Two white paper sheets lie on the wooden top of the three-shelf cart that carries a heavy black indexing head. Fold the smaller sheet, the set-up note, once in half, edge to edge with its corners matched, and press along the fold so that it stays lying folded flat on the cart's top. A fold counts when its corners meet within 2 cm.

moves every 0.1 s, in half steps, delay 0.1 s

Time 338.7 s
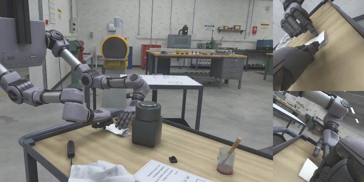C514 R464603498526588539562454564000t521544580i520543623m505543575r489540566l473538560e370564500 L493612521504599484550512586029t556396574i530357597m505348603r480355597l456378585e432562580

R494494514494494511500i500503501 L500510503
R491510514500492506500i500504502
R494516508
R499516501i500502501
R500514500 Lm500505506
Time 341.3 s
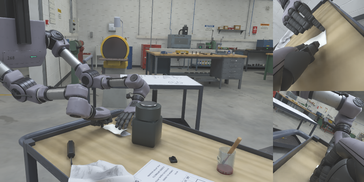C514 R461603502514591538559462571000t521544580i520547625m505543575r489540566l473538560e372563503 L493612521504599485550511586030t556396574i530357596m505346601r480355597l456378585e432562579

R515482469495516494500 Li500500501
R521490464492520491500
R525498463490522490500
R524502464490522493500
R519502468492518494500
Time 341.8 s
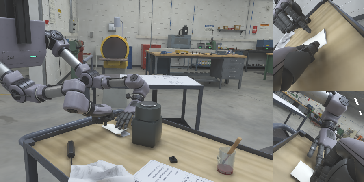C514 R467598494525592529567461563000t521545580i520547624m505543575r489540566l473538560e371564503 L493612521504599485550511586030t556396574i530357597m505346602r480355597l456378585e432562579

R518502475493516493500
R513502482495512494500
R505502490 Lm500508508
hold
Li500501500
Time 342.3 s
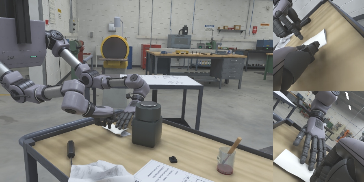C514 R471598488533592521573461557000t521545580i520547624m505543575r489540566l473538560e371564503 L493612521504599485550511586030t556396574i530357597m505346602r480355597l456378585e432562579

hold
hold
hold
R505516506500502500500
R508528509
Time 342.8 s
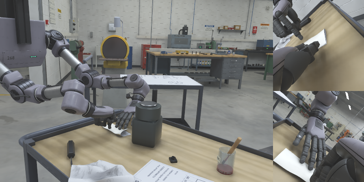C514 R471598487533592521573461557000t521545580i520547624m505543575r489540566l473538560e371564503 L493612521504599485550511586030t556396574i530357597m505347602r480355597l456378585e432562579

R505526509
R500518503
R499516501i500501500
R497516500 Li500499500
Ri500499500
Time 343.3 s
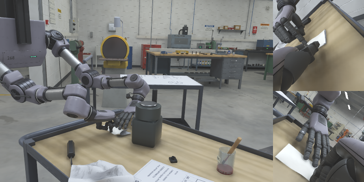C514 R473603489533592521573461556000t521545580i520546624m505543575r489540566l473538560e371563503 L493612521504599485550511586030t556396574i530357597m505347602r480355597l456378585e432562579

R496512498i500501501
R499496496500502500500 Li500501501m500508509
R502480493497504500500
R509486489494508497500
R513506488494510497500 Lm500507508
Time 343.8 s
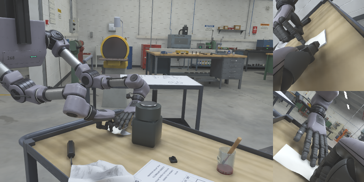C514 R473601488534592520574461555000t521544580i520547624m505543575r489540566l473538560e371563503 L493612521504599484550511586030t556396574i530357597m505346602r480355597l456378585e432562579

R506518492 Lm500508508
R500516497499502499500 Lm500507507
R499514499 Lm500507508
R497516500 Lm500508508
hold
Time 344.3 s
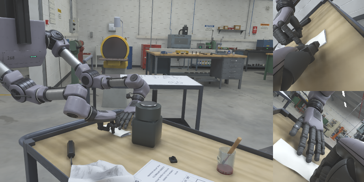C514 R475603486537592516575461553000t521544580i520546624m505543575r489540566l473538560e371563503 L493612521504599485550511586030t556396574i530357597m505346602r480355597l456378585e432562579

R494512500 Lm500507507
R497496497499502501500 Lm500508508
R502480496497504500500i500501500
R509486492497506497500 Lm500509508
R512506489494508497500
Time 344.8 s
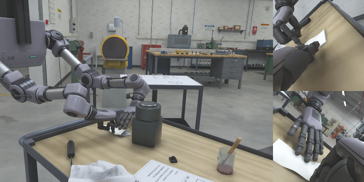C514 R476601485537592514576461552000t521544580i520546624m505543575r489540566l473538560e372563503 L493612521504599484550511586030t556396574i530357597m505346602r480355597l456378585e432562579

R506518492496506498500
R501516499
R500514500
R499514501 Lm500508509
hold
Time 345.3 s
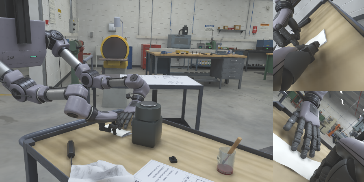C514 R478603483539591511578461550000t521544580i520545624m505543575r489540566l473538560e372562503 L493612521504599485550511586030t556396574i530357597m505347602r480355597l456378585e432562579

R496514501
hold
Ri500503501
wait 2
R496494498499502501500i500503501
R497478494497504500500i500504501
R507486490494506497500
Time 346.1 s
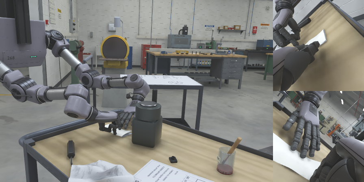C514 R478603482539592510578461549000t521544580i520546624m505543575r489540566l473538560e372563503 L493612521504599484550511586030t556396574i530357597m505347602r480355597l456378585e432562579

R513508488494508497500i500502501
R509518495496506498500
R501518499
R499516501i500501500
R497516500i500501500
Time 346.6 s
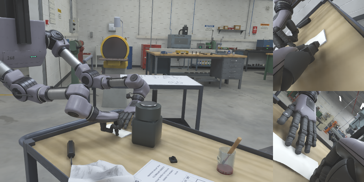C514 R480603480541591505580462547000t521544580i520547624m505543575r489540566l473538560e372562504 L493612521504599485550511586030t556396574i530357597m505347602r480355597l456378585e432562579

hold
R494512500i500501500
R497494497499502501500
R500478494499504501500
R509486492497504500500
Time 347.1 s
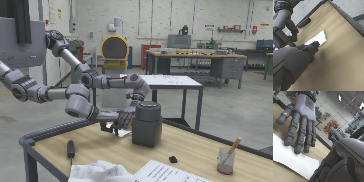C514 R480602480541591504580462546000t521544580i520545624m505543575r489540566l473538560e372562504 L493612521504599484550511586030t556396574i530357597m505347602r480355597l456378585e432562579

R512506489497504497500i500501500
R507520493
R500518497500502500500
R499514501i500501500
R497516503
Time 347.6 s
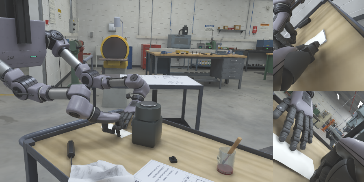C514 R482603478542591502581461544000t521544580i520545624m505543575r489540566l473538560e374560503 L493612521504599484550511586030t556396574i530357597m505347602r480355597l456378585e432562579

R496516501i500501500
Lm500508508
Ri500504501
hold
Ri500502501
Ri500502501
R496514501i500504501
R494502500i500504501 L497508506507498499500
R492486500500498503500i500504501 L497506508
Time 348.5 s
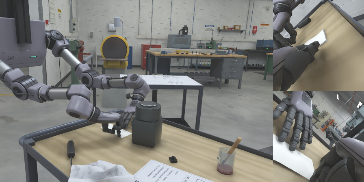C514 R482603478543590502581461544000t521544580i520546624m505543575r489540566l473538560e373560503 L493612521504599484550511586030t556396574i530357597m505347602r480355597l456378585e432562579

R482468501500496503500i500505502 L497502506507498499500m500508509
R469458502503494503500i500503501 L498498504
R459464500506490503500i500501500 L498492504
R456472497507488504500i500499500 L500488503
R462480497507490504500 L501484501m500504504
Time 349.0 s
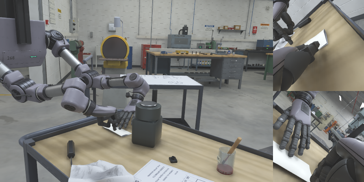C514 R476595478540591505579462548000t521544580i520547624m505543575r489540566l473538560e371564504 L492611522504599486549510587028t556396574i530357597m505349606r480355597l456378585e432563580

R470484498506492503500 L501480501m500502502
R483492499504494502500 L500482500m500497497
R494498500 L500486500m500495494
Lm500495494
Lm500496495
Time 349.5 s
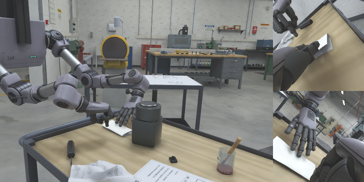C514 R469592478538592511577462551000t521544580i520547625m505543575r489540566l473538560e368566502 L492606522505599488549508587028t556396574i530357597m505351607r480355597l456378585e432562579

hold
hold
hold
L500492497499502501500
L500484494496502501500
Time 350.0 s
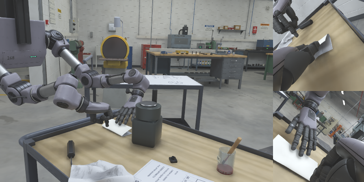C514 R469592478538592512577462551000t521544580i520547625m505543575r489540566l473538560e368566502 L492606522505599488549508587030t556396574i530357597m505347602r480355597l456378585e432562579

L500482494
L496484496
L494488497
L496492498
hold
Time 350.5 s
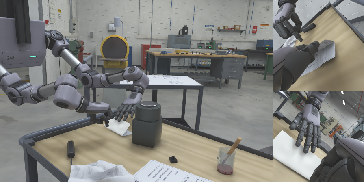C514 R469592478538592512577462551000t521544580i520547625m505543575r489540566l473538560e368566502 L492601521504599486549510586030t556396574i530357597m505347602r480355597l456378585e432562579

hold
hold
R508504503500502500500 L504512502
R518508505499504499500 L506522503497500500500
R524510505497504497500 L505528506
R522512506497504497500 L504530504
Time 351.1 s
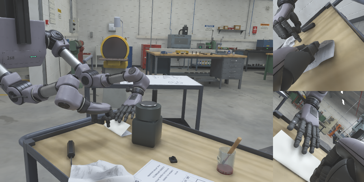C514 R471593478538592511578462550000t521544580i520547625m505543575r489540566l473538560e369566503 L492604521504599485550511586030t556396574i530357597m505347602r480355597l456378585e432562580

R522512506496504498500 L501530501
R521510505497504500500 L501528501
R517506503499504499500 L501526501
R514506503499504499500 L500520500
L500512500
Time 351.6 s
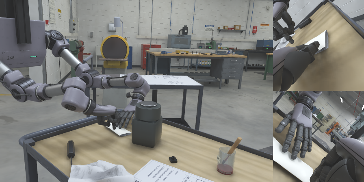C514 R477596480540591508579462548000t521544580i520547625m505543575r489540566l473538560e372563504 L493611522504599485550511586030t556396574i530357597m505347602r480355597l456378585e433561580

L500506500
Lm500501502
Lm500502503
hold
hold
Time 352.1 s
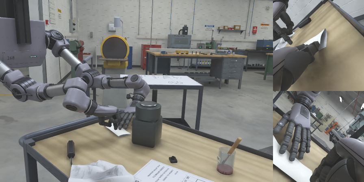C514 R478596480540591507579462548000t521544580i520547625m505543575r489540566l473538560e372562504 L493613521504599484550512586031t556396574i530356596m505345600r480355597l456378585e433561579

Li500502502m500503503
hold
R497500497 L500504503504500499500m500503504
R495502491499502499500 L498506504
R492502488 L494508500504500499500m500504504
R491502487499502499500 L487508495504502499500i500502503m500504504
